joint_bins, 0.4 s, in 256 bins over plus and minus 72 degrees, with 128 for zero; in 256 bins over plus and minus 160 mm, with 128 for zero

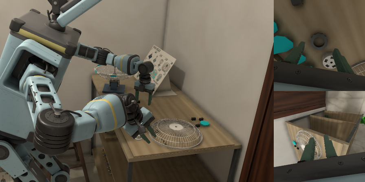R joints 83 75 -71 130 55 -56 127, 477 -291 173, 56 22 -80, -72 -33 -60, 23. L joints 83 42 -67 87 68 -91 95, 541 278 72, 0 0 -100, 82 -58 0, 72. Torso joints 437. Base. Camera 262 -1235 754, 14 92 -37, 99 -13 7

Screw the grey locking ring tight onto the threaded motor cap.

128 128 128 128 128 128 128 54 124 126 125 123 125 136 132 167 128 128 128 128
